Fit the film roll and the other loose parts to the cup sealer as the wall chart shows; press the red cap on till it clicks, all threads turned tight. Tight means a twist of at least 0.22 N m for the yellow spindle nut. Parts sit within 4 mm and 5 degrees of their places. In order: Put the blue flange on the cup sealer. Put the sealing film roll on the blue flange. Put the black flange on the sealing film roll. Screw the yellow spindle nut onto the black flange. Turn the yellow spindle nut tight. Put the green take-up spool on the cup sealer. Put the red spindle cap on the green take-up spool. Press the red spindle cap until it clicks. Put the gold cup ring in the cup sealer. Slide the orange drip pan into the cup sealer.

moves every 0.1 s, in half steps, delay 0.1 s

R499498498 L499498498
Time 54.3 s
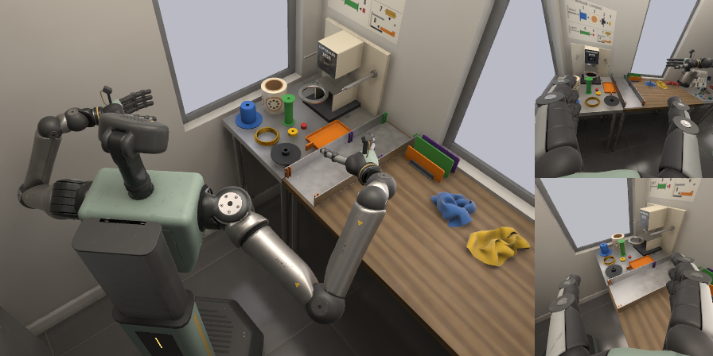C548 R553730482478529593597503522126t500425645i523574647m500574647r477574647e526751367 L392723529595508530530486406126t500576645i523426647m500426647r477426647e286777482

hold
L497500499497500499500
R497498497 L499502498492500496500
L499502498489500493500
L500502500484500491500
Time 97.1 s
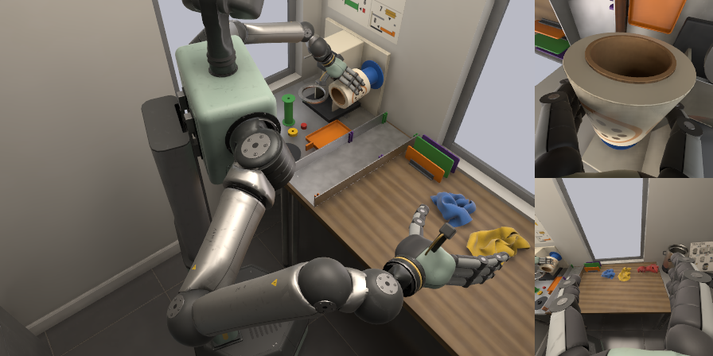C548 R577660354575529560562503421126t500425645i523574647m500574647r477574647e461681329 L573774621555583505446532578111t500566646i523436649m500437648r477438648e462698600

L501490496519500519500
L500490494520500521500
L500490494520500521500
L502490495520500521500
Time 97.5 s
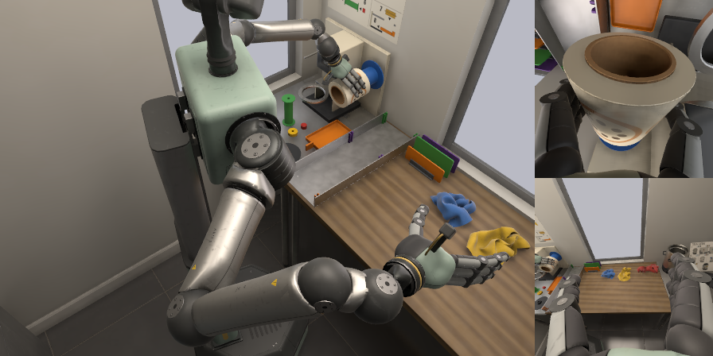C548 R577660354575529560562503421126t500425645i523574647m500574647r477574647e461681329 L573773620542589518443511581111t500566646i523436649m500437648r477438648e469698599

L502490495518500521500
L502490493518500521500
L504492492520500521500
L502494493521500518500
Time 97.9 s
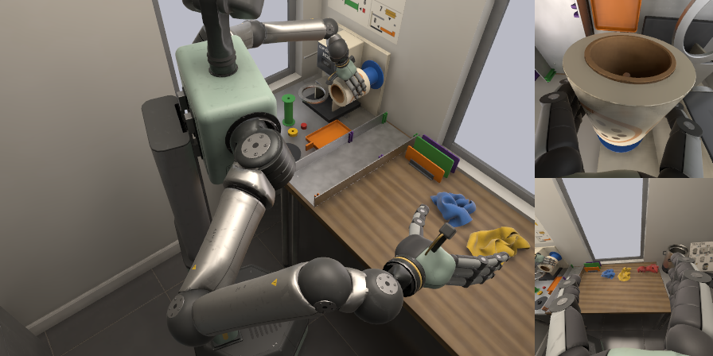C548 R577660354575529560562503421126t500425645i523574647m500574647r477574647e461681329 L574772620528591531442490581111t500566647i523436649m500437648r477438648e480698596

L501494491521500516500
L500494494512500511500
hold
L497496497500500500500
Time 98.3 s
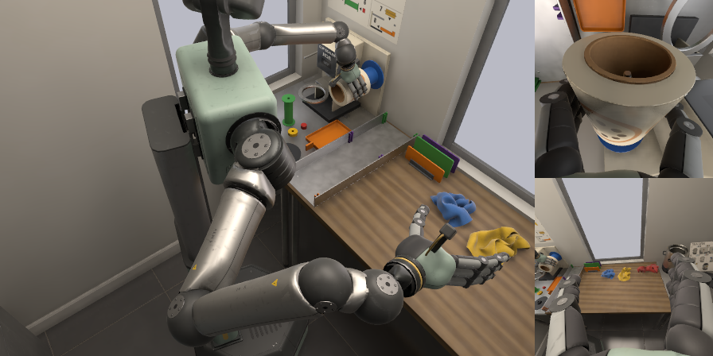C548 R578660354575529560562503421126t500425645i523574647m500574647r477574647e461681329 L574772619521589539444478580111t500566647i523436649m500437648r477438648e485698594

hold
hold
L508492504499498503500
L519488510498496505500
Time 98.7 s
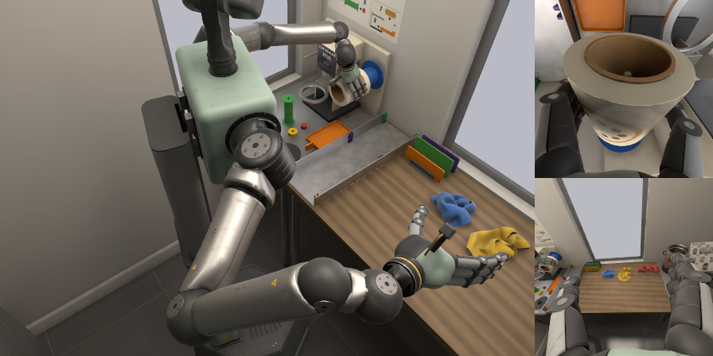C548 R577660354575529560562503421126t500425645i523574647m500574647r477574647e461681329 L575772620520590539443478579111t500566647i523435649m500437648r477438648e486698593

L529488517497496503500
L533492522
L534494524
L531494523
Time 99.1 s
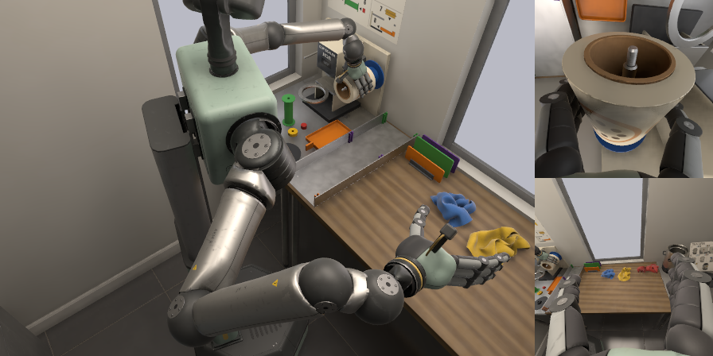C548 R578660354575529560562503421126t500425645i523574647m500574647r477574647e461681329 L582772625518591538442478578111t500565647i523435649m500437648r477438648e495696590

L528492520
L521492516
L511494507
hold
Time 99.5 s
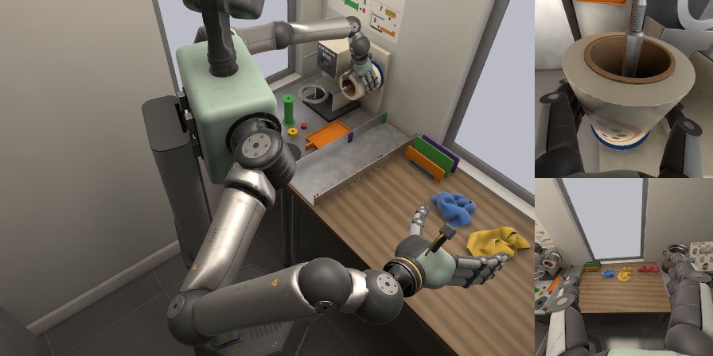C548 R578660354575529560562503421126t500425645i523574647m500574647r477574647e461681329 L587772628518591538442478578111t500565647i523435649m500436648r477438648e501694587

hold
hold
L496496499t500480503i500508501m500510501r500510501
Lt500495501i500502500m500502500r500502500
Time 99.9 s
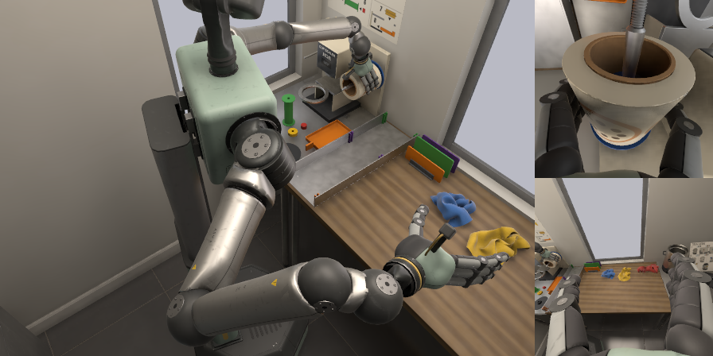C548 R577660354575529560562503421126t500425645i523574647m500574647r477574647e461681329 L587772628518591538442478578112t500565647i523435649m500436648r477438647e501694587

L497496499t500501500i500500501m500499500r500499500
Li500500501
Lt500501501i500499501m500499501
L494496496t500499500i500501500m500501500
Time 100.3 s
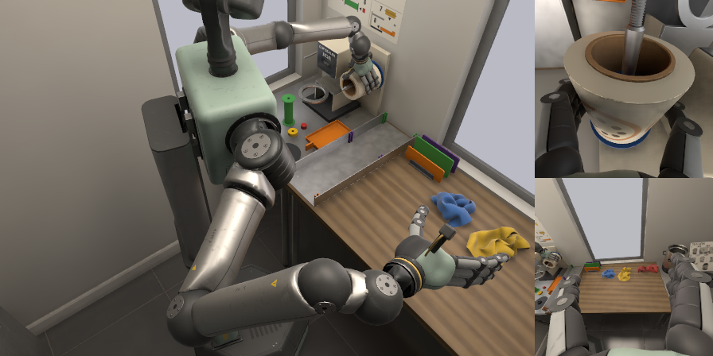C548 R577660353575529560562503421126t500425645i523574647m500574647r477574647e461681329 L587771628518590538442478578116t500568646i523434649m500435648r477436647e501694587

L484480484t500501500i500498499m500498500r500498500
L470462468498500501500t500501498i500494497m500498498r500500499
L450454450i500497497m500501498r500504499
L429462438t500501499i500503498m500506499r500508499e446492534
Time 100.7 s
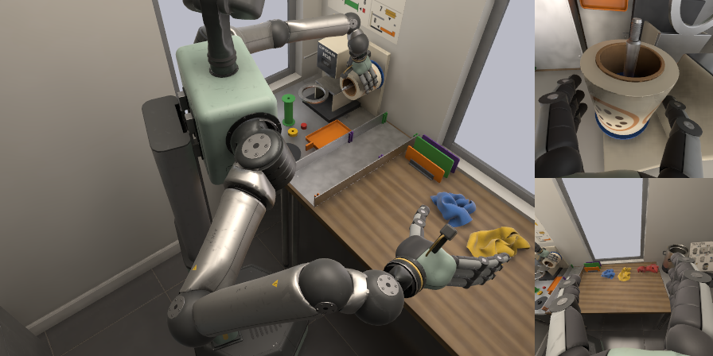C548 R578660353575529560562503421126t500425645i523574647m500574647r477574647e461681329 L582764621518591538442479579117t500568645i523430647m500434647r477437647e495694591

L415492441498500501500i500508499m500509500r500509500e437482539
L409526445497500503500i500510500m500510500r500510500e440482534
L407552452495498504500i500510500m500511500r500511500e442482529
L410564455493498505500i500510500m500511500r500511500e445488524
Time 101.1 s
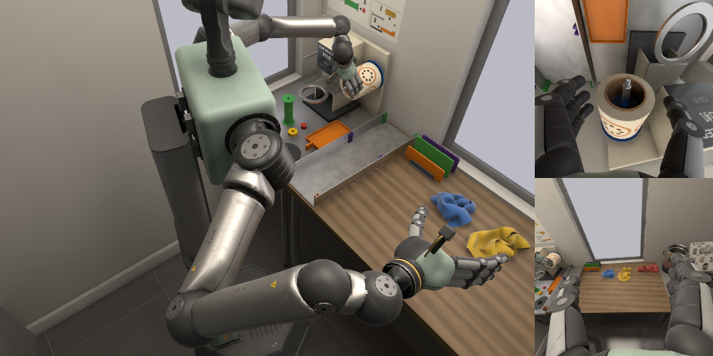C548 R577660353575529560562503421126t500425645i523574647m500574647r477574647e461681329 L564768609518591537442479579106t500570645i523441647m500446646r477449646e481691598

L410560455489500506500i500511500m500511500r500511500e448500516
L409554453486500509500i500511500m500511500r500511500e451506511
L409542452481498513500i500512500m500511500r500505500
L410534449477498514500i500512500m500505500r500505500
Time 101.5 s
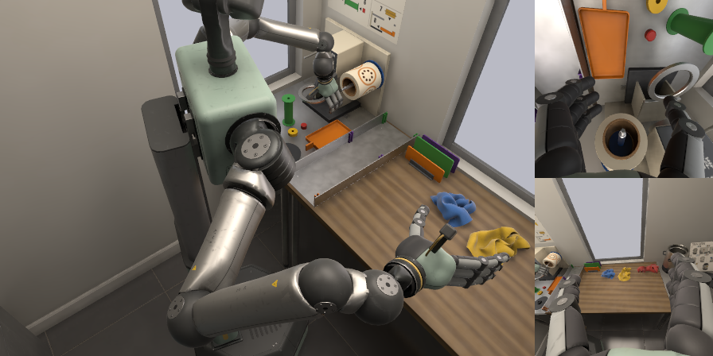C548 R577660353575529560562503421126t500425645i523574647m500574647r477574647e461681329 L544780599512595529442483580093t500569645i523455647m500459646r477461646e470691601

L409528445474498516500i500511500m500505500r500505500e463488511
L408526443471496519500i500505500m500505500r500504500e470482511
L414528441471496519500t500496500i500500499m500501500r500501500
L417536438474498518500t500481501i500503500m500504500r500504500
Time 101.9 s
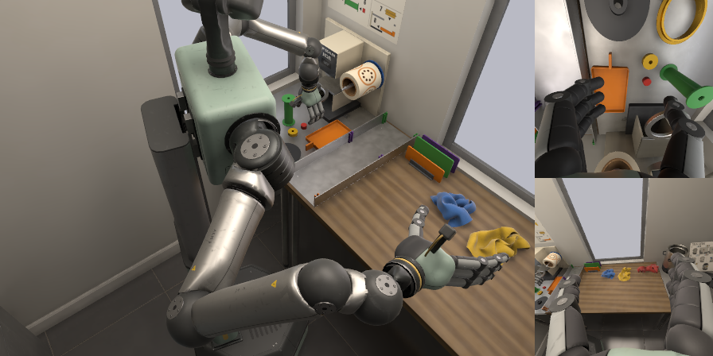C548 R577660353575529560562503421126t500425645i523574647m500574647r477574647e461681329 L527785588501599511442491581088t500569645i523464647m500464646r477465647e464689603

L420542437477498514500t500489500i500502500m500501500r500501500
L427544439479498512500t500490499m500502500
L441540447482498510500t500493499i500501500
L461530461489500506500t500491499
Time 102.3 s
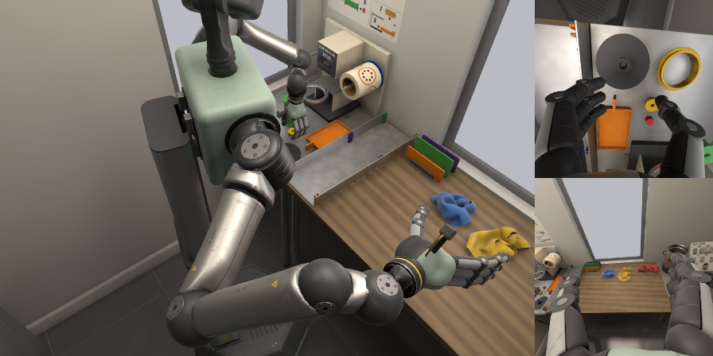C548 R577660353575529560562503421126t500425645i523574647m500574647r477574647e461681329 L510795573490599494441499581071t500555645i523465646m500466647r477466647e458692602

L477516478495500504500t500489500
Lt500488500
Lt500488500
Lt500494500i500504500m500504500r500503500
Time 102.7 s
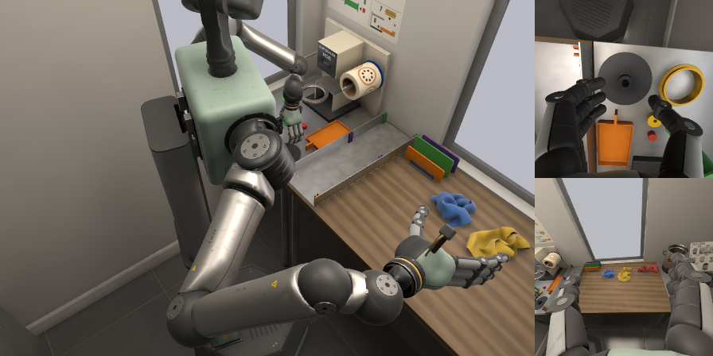C548 R577660353575529560562503421126t500425645i523574647m500574647r477574647e461681329 L507798570488599492441500581059t500542645i523466646m500466647r477466647e457693602

Lt500484498i500510499m500510499r500509499
Lt500498500i500499500m500499500r500499500
Lt500499500i500497500m500497500r500497500
Lt500502500m500495500
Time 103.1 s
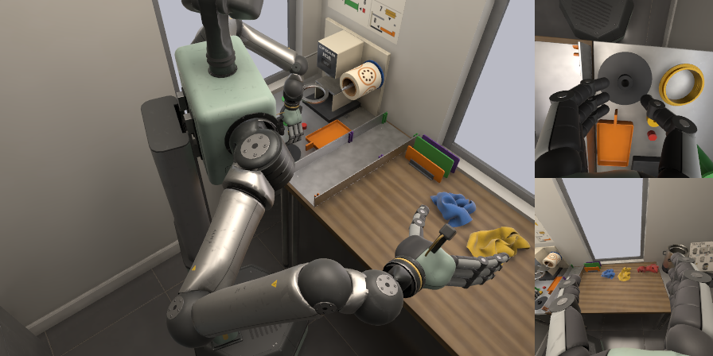C548 R577660353575529560562503421126t500425645i523574647m500574647r477574647e461681329 L507798570488599492441500581049t500535645i523468646m500469646r477468646e457693602

L498500501
L498502501
hold
hold
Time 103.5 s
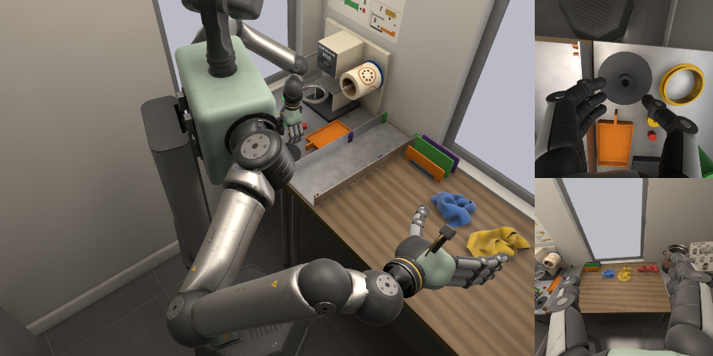C548 R577660353575529560562503421126t500425645i523574647m500574647r477574647e461681329 L507798570488599492441500581052t500536644i523467646m500466646r477467646e457693602

hold
L496524501
L496548501
L494560500
L493562498t500499500i500501500m500501500r500501500
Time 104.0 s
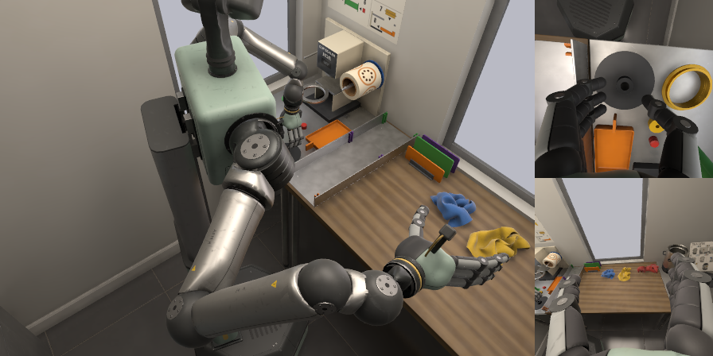C548 R577660353575529560562503421126t500425645i523574647m500574647r477574647e461681329 L507807570488599492441500581052t500536644i523467646m500466646r477467646e459697600

L493554498t500495500i500505500m500505500r500505500
L492544496t500492500i500508500m500508500r500508500
L495524498t500489500i500510500m500511500r500511500
Lt500489500i500511500m500511500r500511500
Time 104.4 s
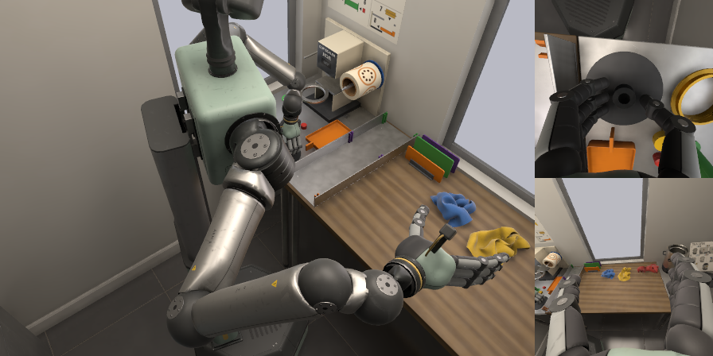C548 R577660353575529560562503421126t500425645i523574647m500574647r477574647e461681329 L506816569488599492441500581038t500529645i523474646m500474646r477474646e460701598

L496500501t500489500i500511500m500511500r500511500
Lt500496499i500501500m500501500r500501500
Lt500486494i500503498m500507497r500502498
Lt500476489i500507496m500514494r500506497
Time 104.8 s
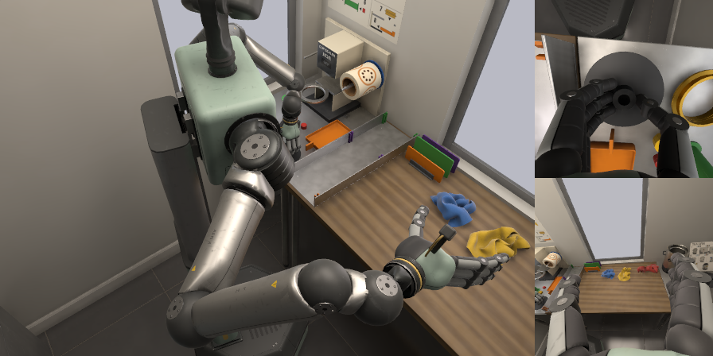C548 R577660353575529560562503421126t500425645i523574647m500574647r477574647e461681329 L505816570488599492441500581030t500525645i523481646m500477647r477481646e460701598

Li500509497r500509497
L500496500t500483494m500518495
L502478499499500498500t500484494i500505499m500524493r500505499
L503458503502500495500t500486495
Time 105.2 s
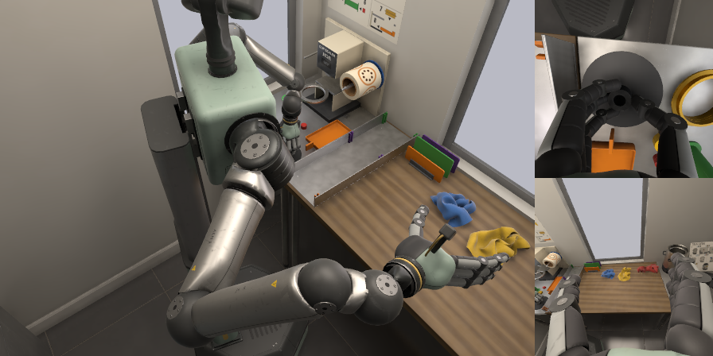C548 R577660353575529560562503421126t500425645i523574647m500574647r477574647e461681329 L506815570488599491441500581028t500518642i523488644m500472647r477489643e459701599

L512446511508498487500t500488496i500502500r500501500
L521446518513496476500
L528454524515496471500t500484494i500503499m500525492r500501500
L530466525517496469500t500480491i500504498m500526491r500503499
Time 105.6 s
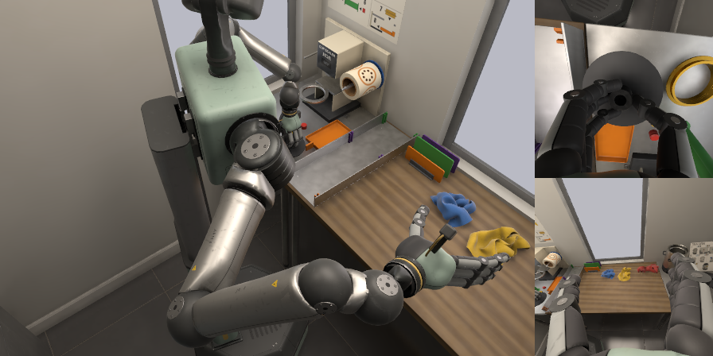C548 R577660353575529560562503421126t500425645i523574647m500574647r477574647e461681329 L511804573503600500440502580028t500519643i523489644m500474647r477490643e452693602

L532472525516494467500t500478490i500505498m500528491r500504499
L532472525516494467500
L532472525516496467500t500477490i500506498m500530489r500504499
L529474524516496467500i500507498m500532489
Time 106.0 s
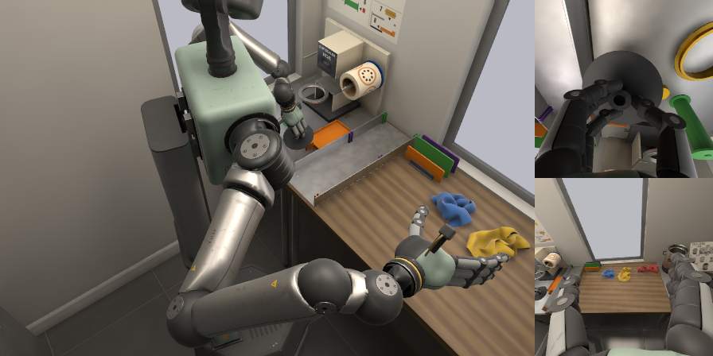C548 R577660353575529560562503421126t500425645i523574647m500574647r477574647e461681329 L519798579527595513438507578027t500517643i523489643m500473648r477493642e444687603

L530474525518494468500
L530474525518494468500
L532474525516496467500t500479490i500505498m500532488r500499500
L533474527518496466500t500480491
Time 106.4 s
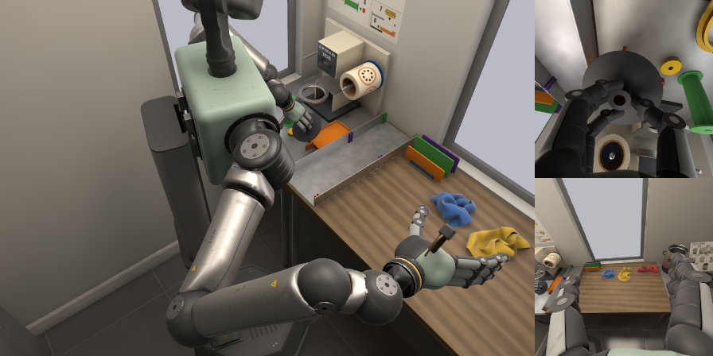C548 R577660353575529560562503421126t500425645i523574647m500574647r477574647e461681329 L526792585548584526437512577027t500517643i523490644m500473648r477495642e439685603

L533474527518496466500e499512496
L532474525518494466500
L535474528518494466500t500481492i500504499m500531489r500499501
L533476527518496466500
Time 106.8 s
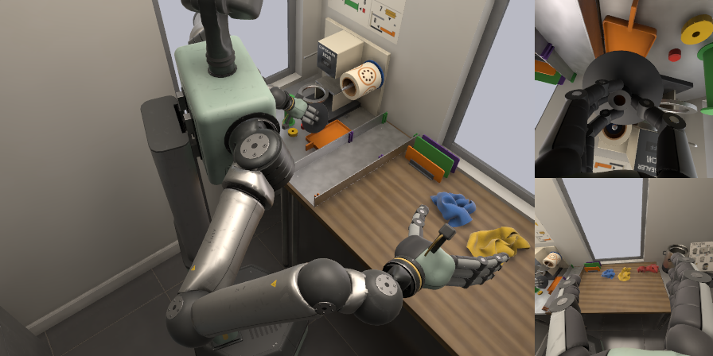C548 R577660353575529560562503421126t500425645i523574647m500574647r477574647e461681329 L534787591564566538438517576027t500517643i523490644m500473648r477494642e439690602

L533476527518496466500
L533476527518494466500
L535474526518494466500t500482493m500530489
L535474526518494466500i500503499
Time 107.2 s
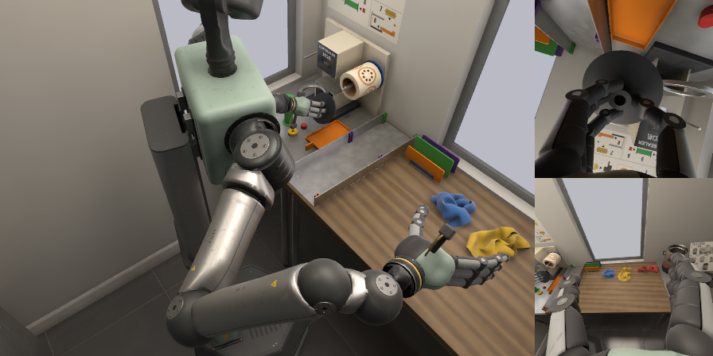C548 R577660353575529560562503421126t500425645i523574647m500574647r477574647e461681329 L542781597576544547440522577027t500518644i523490644m500473648r477493643e442700598

L535476526518494466500t500483493
L532476525518494468500i500502499m500529489r500499500
L524480519514496474500
L517486513510498481500t500484493i500501499
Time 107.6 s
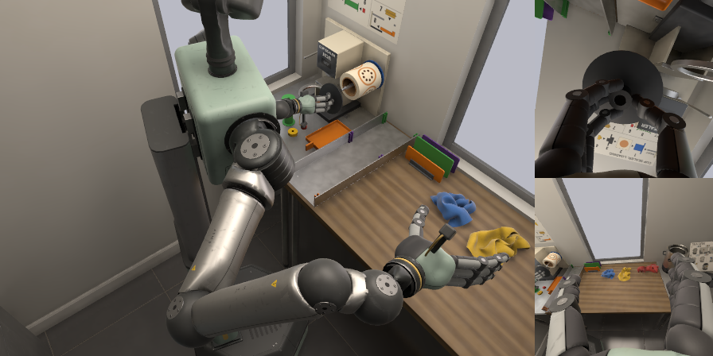C548 R577660353575529560562503421126t500425645i523574647m500574647r477574647e461681329 L548776602582521554442525578027t500518644i523490644m500473648r477493643e446709594

L509490507507498489500
hold
L498498501t500483493i500502499
hold
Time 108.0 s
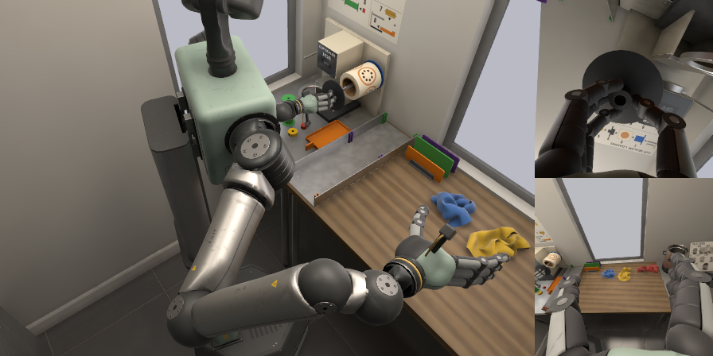C548 R577660353575529560562503421126t500425645i523574647m500574647r477574647e461681329 L550775603582514555443525578027t500518644i523490643m500473648r477493643e449713592

hold
L505500507502502495500
L509502514507504489500
L513502519508506487500
L513502519509506488500
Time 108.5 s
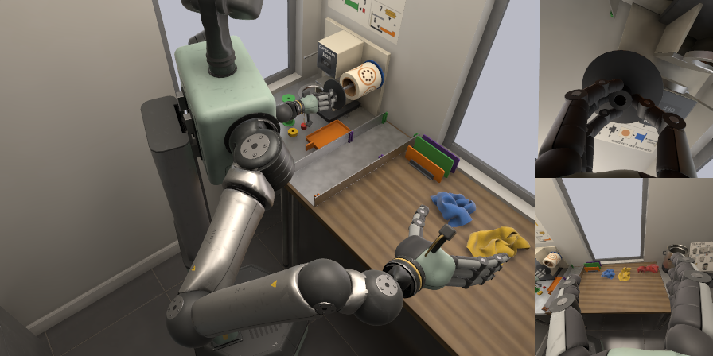C548 R577660353575529560562503421126t500425645i523574647m500574647r477574647e461681329 L552775606584507553447526581027t500518644i523490643m500473648r477493643e450716590

L517500519506504492500
L521500518502502495500
L524498519
L524498519
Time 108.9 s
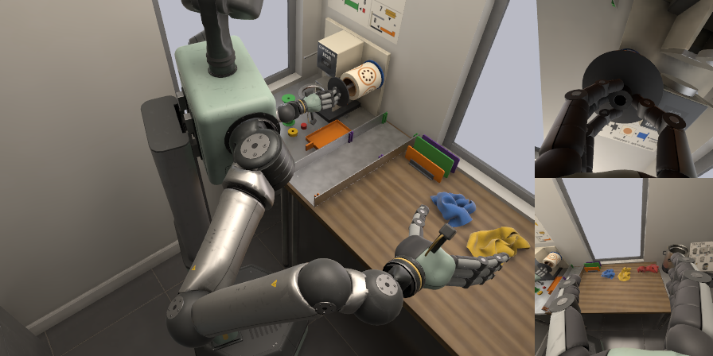C548 R577660353575529560562503421126t500425645i523574647m500574647r477574647e461681329 L557775610586502552450526582027t500518644i523490643m500473648r477493643e453718589

L529498522
L533498527
L532498525
L531500523i500501500m500530488r500501500
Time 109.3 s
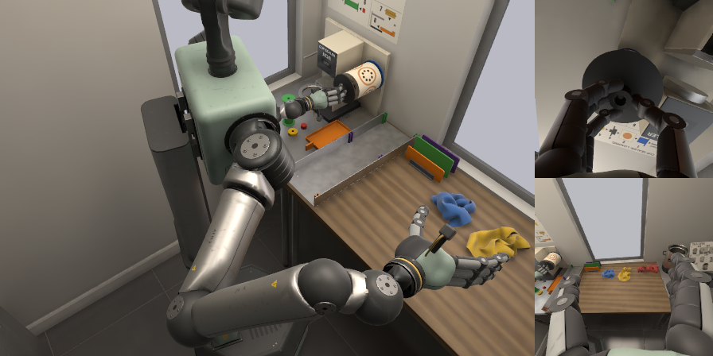C548 R577660353575529560562503421126t500425645i523574647m500574647r477574647e461681329 L563775615585502552449526582027t500518644i523490643m500473648r477493643e456718588

L526498519
L518496515
L508498510
L501498504
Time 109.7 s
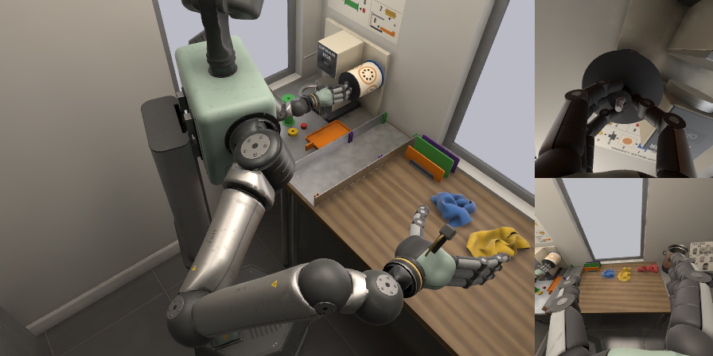C548 R577660353575529560562503421126t500425645i523574647m500574647r477574647e461681329 L568776618586502552450526582027t500518644i523490644m500474648r477493643e459719588

hold
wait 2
Lt500488496i500501500m500521493r500499500
Lt500496499m500508498r500499500
Lt500501500i500499500m500500501
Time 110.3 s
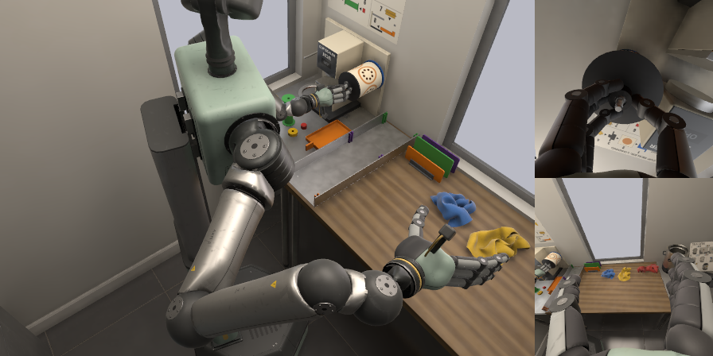C548 R577660353575529560562503421126t500425645i523574647m500574647r477574647e461681329 L568776618586502552449526582028t500519644i523490644m500473648r477493643e459719588

Lm500499500
Lt500501500i500499500r500499500
L497498499t500499500m500501499
L478498486t500502500i500498500m500500499r500498500
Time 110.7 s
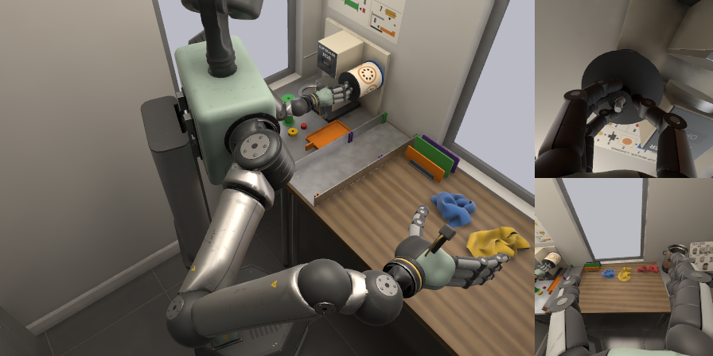C548 R577660353575529560562503421126t500425645i523574647m500574647r477574647e461681329 L568776618585502552449526582031t500520644i523489644m500471648r477492643e459719588

L456500471496498499500r500498500
L436506463487492505500t500505500i500493501m500496500r500494501
L433510466479486507500t500509501i500486502m500494500r500484503
L446512479474484509500t500512500i500483502m500492499r500481503
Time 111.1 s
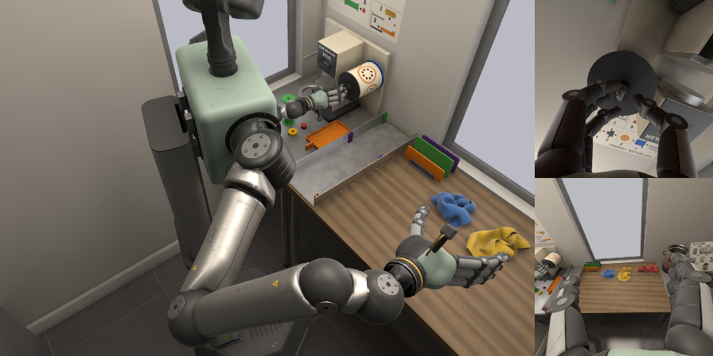C548 R577660353575529560562503421126t500425645i523574647m500574647r477574647e461681329 L559777612583508555445530578036t500523644i523484644m500469647r477488643e452717589

L463516490471482508500t500513500i500483501m500491499r500480502
L471516497472480510500t500512500i500486501m500491500r500484501
L473518497470480511500t500508500m500495500
L471516497470482511500m500499500
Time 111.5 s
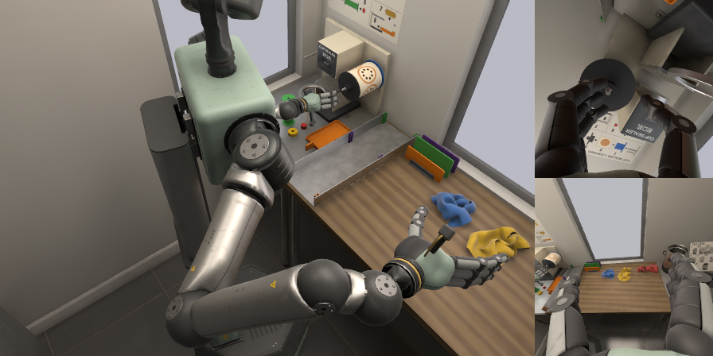C548 R577660353575529560562503421126t500425645i523574647m500574647r477574647e461681329 L551780610574526563433541562060t500537645i523465646m500459647r477466646e448713592

L471516495470482511500
L471514497470480511500m500502500
L470516498470480511500m500503500
L471516497470482511500
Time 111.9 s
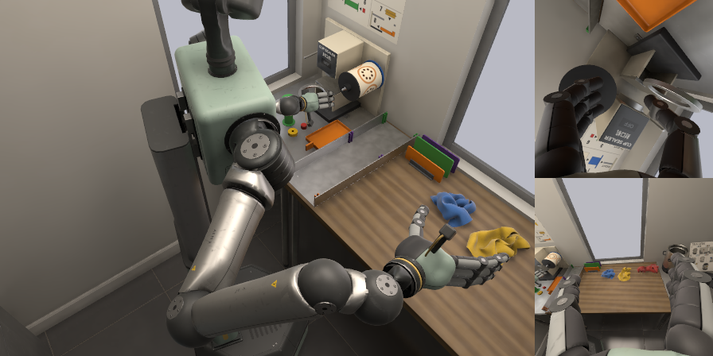C548 R577660353575529560562503421126t500425645i523574647m500574647r477574647e461681329 L544785609562545565422547541062t500539645i523462647m500460647r477463646e444708595

L471516497470482511500
L471516497470480511500
L471516497470480511500
L471516497470482511500e487472511
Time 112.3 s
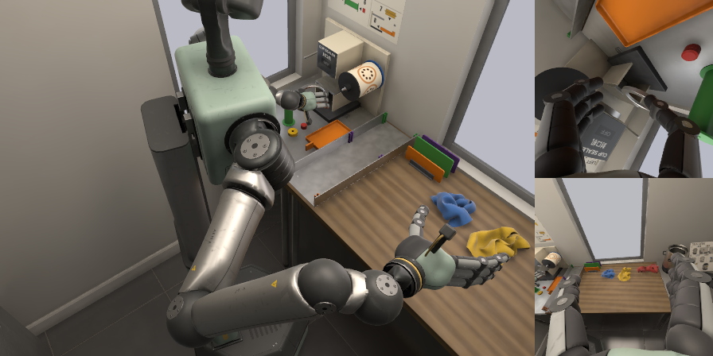C548 R577660353575529560562503421126t500425645i523574647m500574647r477574647e461681329 L538789609548563561414548519060t500540645i523462647m500462647r477463646e440702597

L470516500468482511500
L471516497468482511500
L470518498468480511500
L470520498468480511500
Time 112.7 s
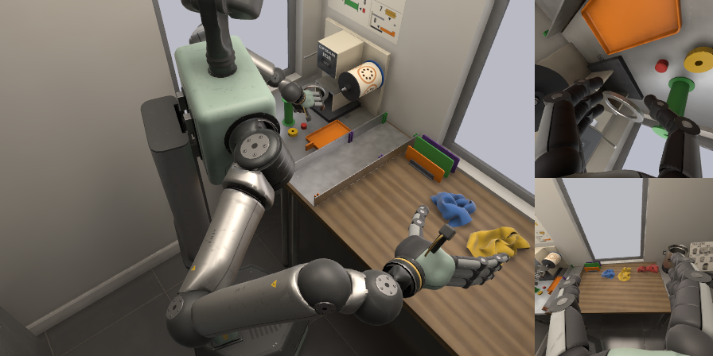C548 R577660353575529560562503421126t500425645i523574647m500574647r477574647e461681329 L532792608536579551410543496060t500540645i523462647m500462647r477463646e439700598

L468518501468480511500
L470518498470482513500
L470518498470482513500
L470518500470480511500
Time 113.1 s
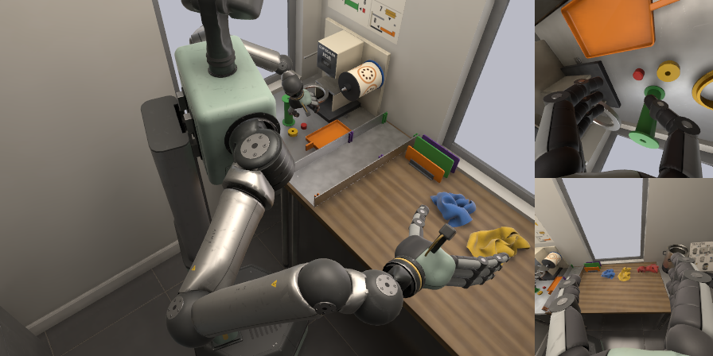C548 R577660353575529560562503421126t500425645i523574647m500574647r477574647e461681329 L526797608522591536409533474060t500540645i523462647m500462647r477463646e440701597

L470518500470480511500
L470518500470482511500
L470518500470482511500
L470518500470482511500
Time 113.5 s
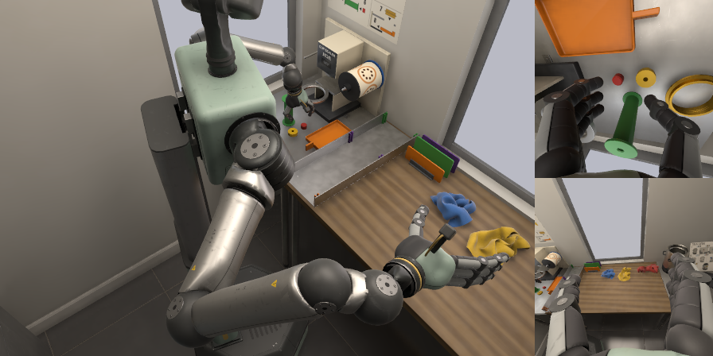C548 R577660353575529560562503421126t500425645i523574647m500574647r477574647e461681329 L519801607511598516412518455060t500540645i523462647m500462647r477463646e442703597

L472516499470482511500
L477512500477486508500
L483510500483488506500
L491504499
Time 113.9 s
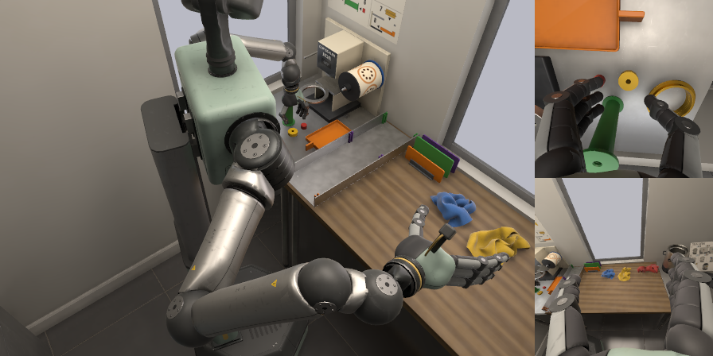C548 R577660354575529560562503421126t500425645i523574647m500574647r477574647e461681329 L514804607504600498418502443060t500540645i523462647m500462647r477463646e445705596

hold
L498498501500500500500
hold
hold
L500522500
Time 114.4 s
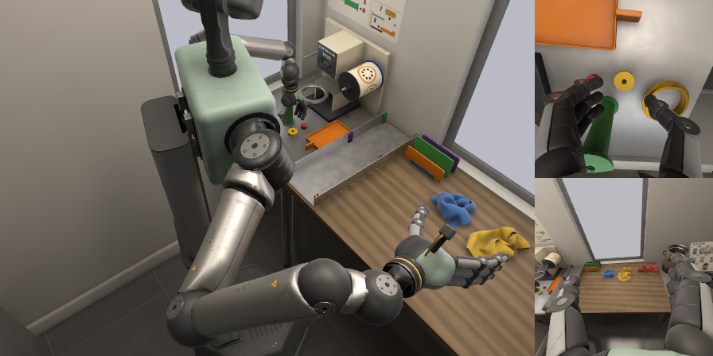C548 R577660353575529560562503421126t500425645i523574647m500574647r477574647e461681329 L513805607503600495419500441060t500540645i523462647m500462647r477463646e445705596

L499546498
L499560496
L499562498t500498500i500502500m500502500r500502500
L499554498t500495500i500505500m500505500r500505500
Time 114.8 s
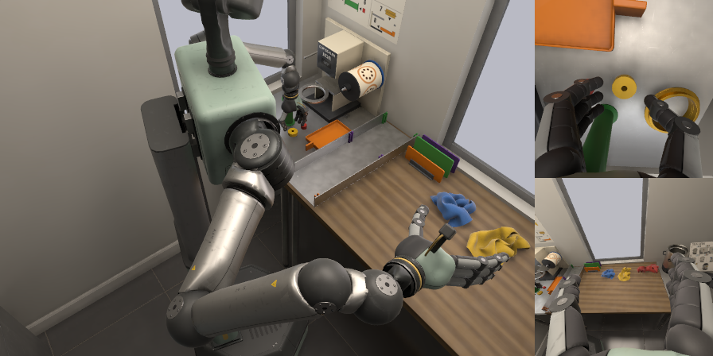C548 R577660354575529560562503421126t500425645i523574647m500574647r477574647e461681329 L513816606503600495419500441060t500539645i523463647m500462647r477463646e448711593

L499544498t500492500i500509500m500508500r500508500
L499524498t500489500i500511500m500511500r500510500
Lt500488500i500511500m500512500r500511500
L498498501t500489500i500505500m500511500r500510500
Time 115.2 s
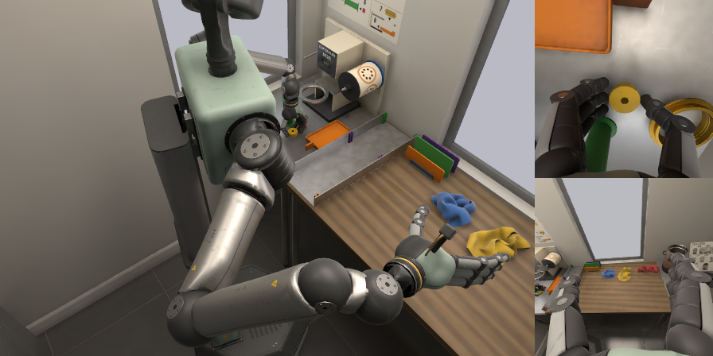C548 R577660354575529560562503421126t500425645i523574647m500574647r477574647e461681329 L514823606503600495419500441040t500530645i523474647m500472647r477473646e450714591

Lt500501500i500505500m500501500r500505500
Lt500499500i500501500m500503499r500499500
Lt500488496i500506498m500509497r500503498
Lt500475492i500511497m500514496r500509497
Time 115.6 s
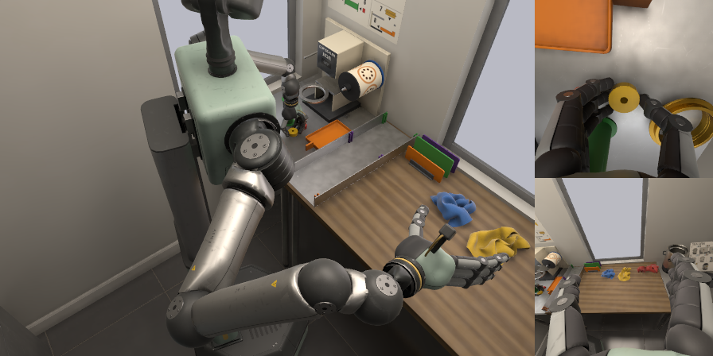C548 R577660353575529560562503421126t500425645i523574647m500574647r477574647e461681329 L514823606503600495419500441039t500529645i523478646m500472647r477478646e450714591

L497496499t500469487i500514495m500519494r500514496
L499476498t500473488m500522493
L502456499503498497500t500474489i500512496m500526493
L511446502505496485500t500475490r500507498
